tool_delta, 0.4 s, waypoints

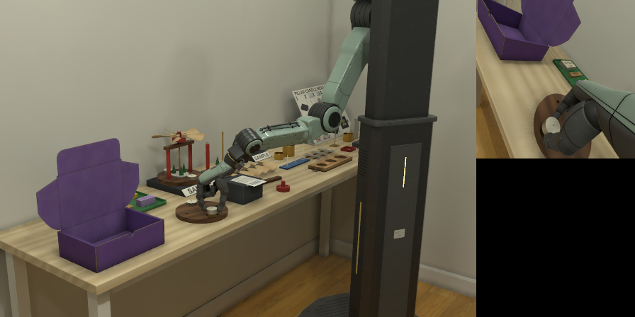R -87 688 1854, 0 100 0, -98 0 18, 19, tips 20 29 149, 20 81 151, 9 54 78, -13 50 70. Base. Camera 735, 0 27 96, 100 0 0

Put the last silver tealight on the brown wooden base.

R499499507500500500485t500508499i501492499m500500500r500500500 B500500500
